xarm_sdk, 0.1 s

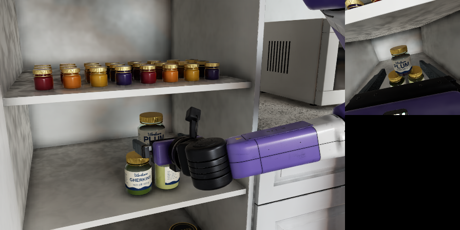R 314 -426 156, 1 -99 -16, -100 -1 0, 110. Camera 551 274 412, -35 -90 -25, -93 36 -1
arm.set_servo_cartesian([314.2, -426.3, 156.4, 178.6, -80.7, -87.8])
arm.set_gripper_position(850)

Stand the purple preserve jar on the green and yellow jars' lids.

arm.set_servo_cartesian([313.7, -386.4, 156.6, 178.3, -80.7, -87.6])
